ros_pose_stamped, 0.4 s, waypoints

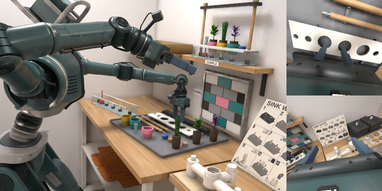R 480 -304 424, 91 7 -40, 8 -100 0, 110. L 624 321 63, 0 0 -100, -47 88 0, 46. Base. Camera 300 -1046 517, 9 97 -24, 100 -8 5
right_pose: {position: {x: 0.4799, y: -0.3038, z: 0.4237}, orientation: {x: -0.837, y: -0.034, z: -0.545, w: 0.022}}
right_gripper: {position: 0.1100}
left_pose: {position: {x: 0.6238, y: 0.3209, z: 0.0629}, orientation: {x: 0.244, y: -0.970, z: 0.002, w: 0.002}}
left_gripper: {position: 0.0458}
base: {forward: 0.0000, left: 0.0000, turn_left: 0.000}

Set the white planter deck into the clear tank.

left_pose: {position: {x: 0.6207, y: 0.3226, z: 0.0277}, orientation: {x: 0.244, y: -0.970, z: 0.002, w: 0.002}}
base: {forward: -0.0001, left: 0.0001, turn_left: 0.000}
